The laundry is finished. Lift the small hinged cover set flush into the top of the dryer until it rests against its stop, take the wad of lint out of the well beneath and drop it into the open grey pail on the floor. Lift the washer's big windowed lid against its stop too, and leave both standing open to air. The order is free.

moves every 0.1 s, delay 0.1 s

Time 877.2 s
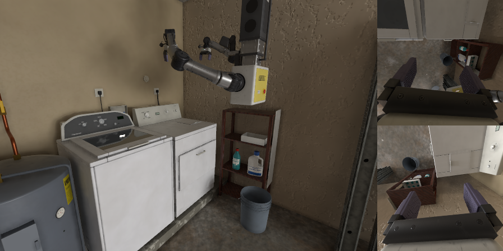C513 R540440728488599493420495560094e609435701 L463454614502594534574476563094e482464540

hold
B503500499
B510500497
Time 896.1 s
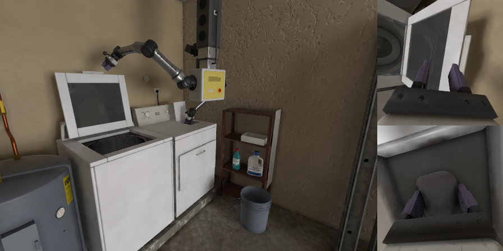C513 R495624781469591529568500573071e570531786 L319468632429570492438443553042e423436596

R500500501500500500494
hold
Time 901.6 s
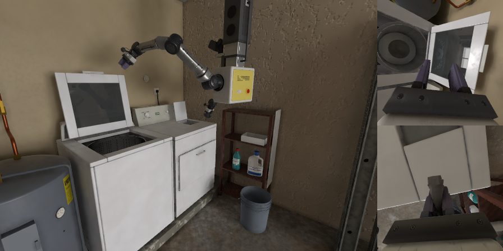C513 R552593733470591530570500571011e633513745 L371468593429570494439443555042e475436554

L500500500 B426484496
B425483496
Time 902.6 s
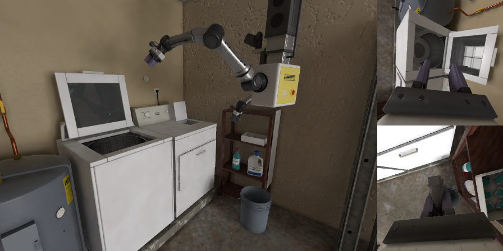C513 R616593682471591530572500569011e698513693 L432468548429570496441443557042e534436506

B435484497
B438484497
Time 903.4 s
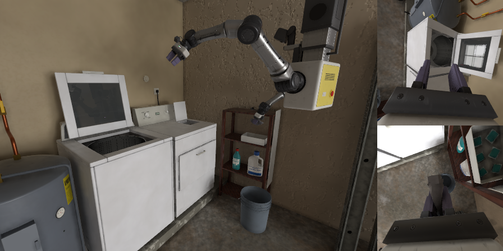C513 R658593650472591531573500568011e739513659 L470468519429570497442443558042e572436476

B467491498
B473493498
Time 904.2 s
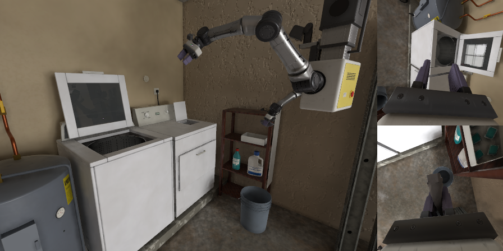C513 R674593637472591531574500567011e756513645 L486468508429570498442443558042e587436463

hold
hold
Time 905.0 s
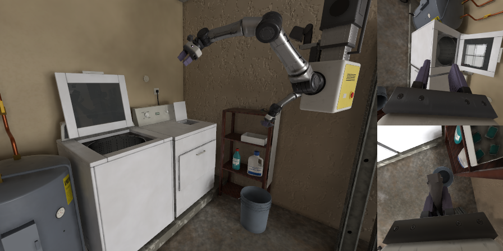C513 R674595637472591531574500567011e756514645 L486470508429570498442443558042e587438463

R500517500e500518500 L500517500e500518500
R500521500e500521500 L500521500e500520500
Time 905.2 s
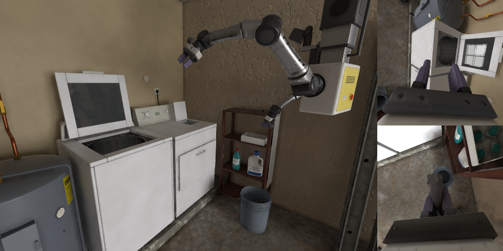C513 R674599637472591531574500567011e756517645 L486473508429570498442443558042e587441463

R500524500e500523500 L500524500e500522500
R500527500e499525499 L500527500e500523499
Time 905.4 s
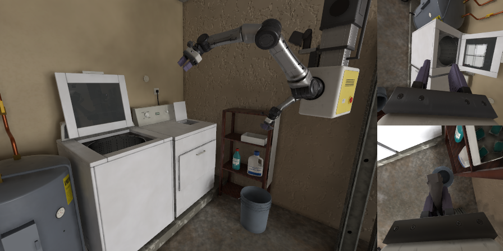C513 R674603637472591531574500567011e756522645 L486478508429570498442443558042e587445463

R500526499e500525500 L500526500e500522499
R500522499e500522500 L500522500e500521500
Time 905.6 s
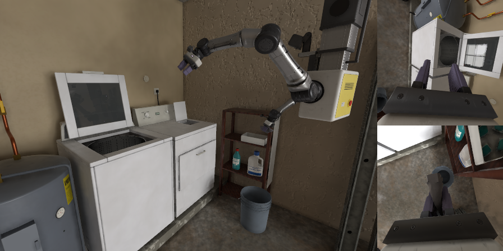C513 R674609637472591531574500567011e755527645 L486484508429570498442443558042e587450463

R500519500e500520500 L500520500e500521500
R500520501e500520500 L500520500e500521500
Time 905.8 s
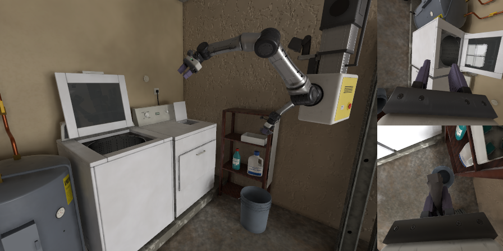C513 R674614637472591531574500567011e755532645 L486488508429570498442443558042e587454463

R500522500e500521500 L500522500e500521500
R500521500e500521500 L500521500e500521500
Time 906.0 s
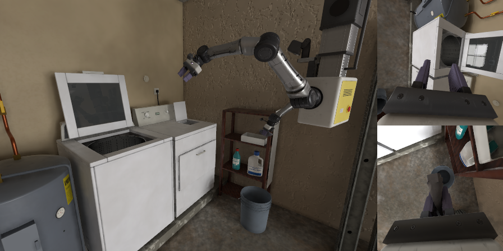C513 R674618637472591531574500567011e755536645 L486493508429570498442443558042e587458463

R500521500e500521500 L500521500e500521500
R500520500e501521500 L500520500e500521500
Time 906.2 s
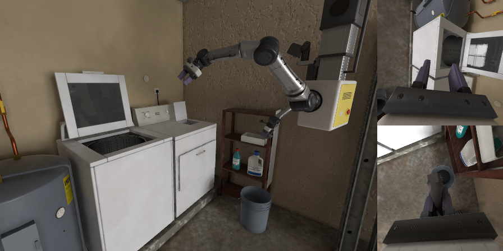C513 R674623637472591531574500567011e755540645 L486497508429570498442443558042e587463463

R500521500e500522500 L500522500e500521500
R500521500e500521500 L500521500e500521500
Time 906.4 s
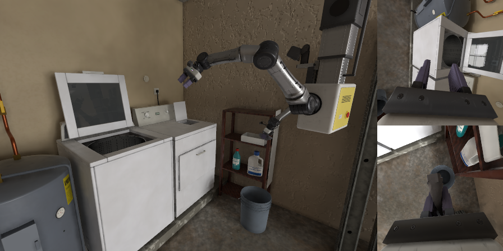C513 R674627637472591531574500567011e755545645 L486502508429570498442443558042e587467463

R500521500e500521500 L500521500e500521500
R500520500e500520500 L500520500e500521500
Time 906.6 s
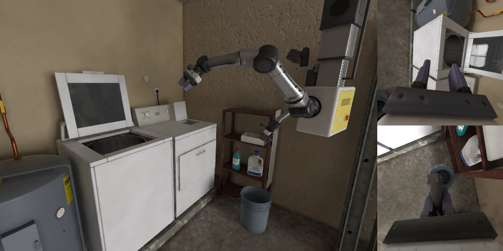C513 R674631637472591531574500567011e755549645 L486506508429570498442443558042e587472463

R500520500e500520500 L500520500e500521500
R500520500e500520500 L500520500e500521500
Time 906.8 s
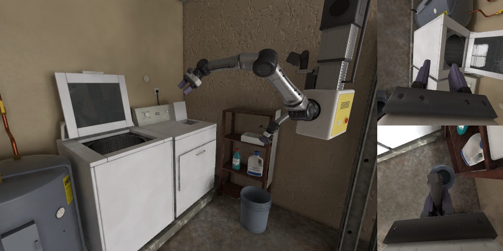C513 R674636637472591531574500567011e755554645 L486510508429570498442443558042e587476463

R500520500e500521500 L500520500e500521500
R500522500e500522500 L500522500e500521500
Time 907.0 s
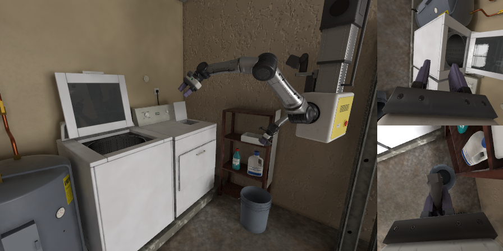C513 R674640637472591531574500567011e755558645 L486515508429570498442443558042e587480463

R500522500e500522500 L500522500e500521500
R500521500e500521500 L500521500e500521500
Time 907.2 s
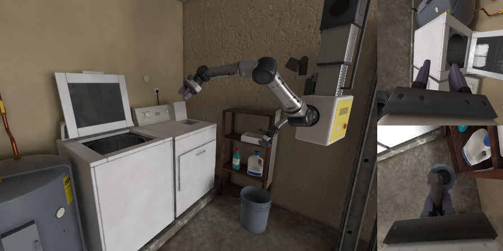C513 R674645637472591531574500567011e755562645 L486519508429570498442443558042e587485463

R500519500e500520500 L500520500e500521500
R500521500e500521500 L500521500e500521500
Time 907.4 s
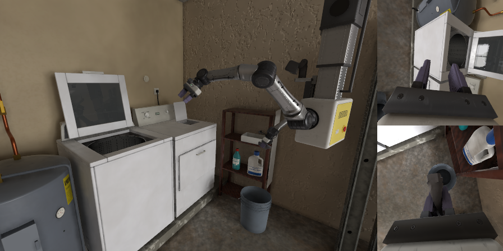C513 R674649637472591531574500567011e755567645 L486524508429570498442443558042e587489463

R500521500e500521500 L500521500e500521500
R500522500e500521500 L500521500e500521500
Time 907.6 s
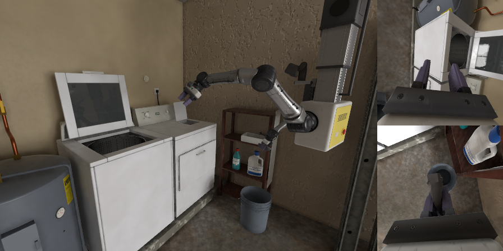C513 R674653637472591531574500567011e756571645 L486528508429570498442443558042e587494463

R500521500e500521500 L500521500e500521500
R500520500e500521500 L500520500e500521500
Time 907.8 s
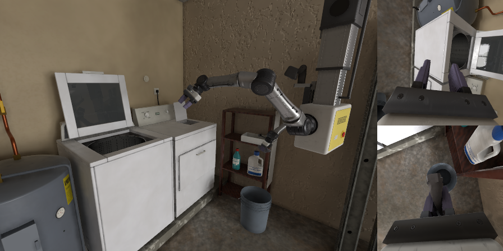C513 R674658637472591531574500567011e755576645 L486532508429570498442443558042e587498463

R500521500e500521500 L500521500e500521500
R500521500e500521500 L500521500e500521500
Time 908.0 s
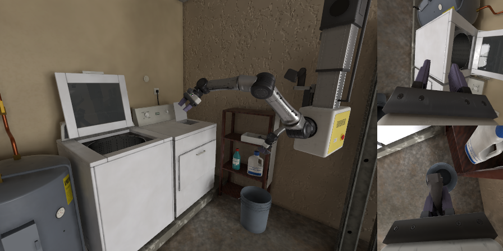C513 R674662637472591531574500567011e755580645 L486537508429570498442443558042e587502463

R500521500e500521500 L500522500e500521500
R500521500e500521500 L500521500e500521500
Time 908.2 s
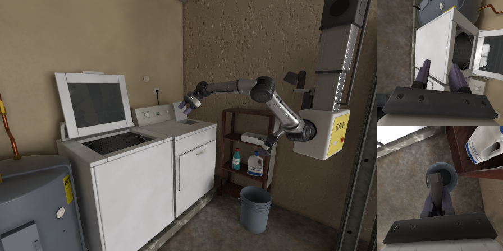C513 R674667637472591531574500567011e755584645 L486541508429570498442443558042e587507463

R500520500e500520500 L500520500e500521500
R500520500e500520500 L500520500e500521500
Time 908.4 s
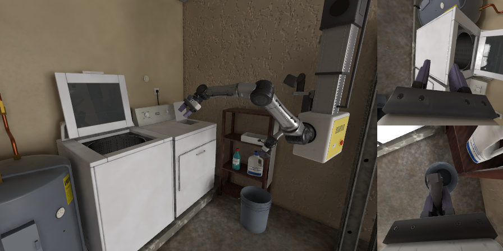C513 R674671637472591531574500567011e755589645 L486546508429570498442443558042e587511463

R500521500e500521500 L500521500e500521500
R500521500e500521500 L500521500e500521500
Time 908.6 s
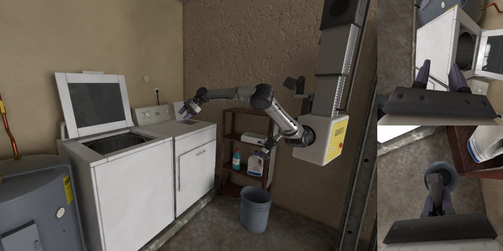C513 R674675637472591531574500567011e755593645 L486550508429570498442443558042e587516463

R500518500e501519500 L500518500e501520500
R500514500e501516501 L500514500e501519501
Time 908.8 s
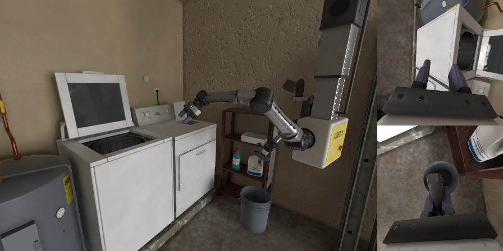C513 R674680637472591531574500567011e755597645 L486554508429570498442443558042e587520463

R500510500e501512501 L500510500e501515501
R500507500 L500507500e500509500
